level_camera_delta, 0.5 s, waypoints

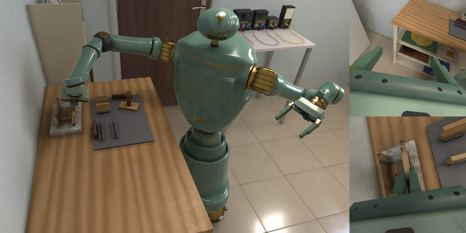R -418 772 1053, -30 81 51, 95 19 25, 9. L 485 666 826, -76 48 -44, -49 2 87, 110. Base. Camera 1728, 4 62 79, 100 -6 0

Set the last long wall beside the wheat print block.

R500507502500500499491 L500500500 B500500500
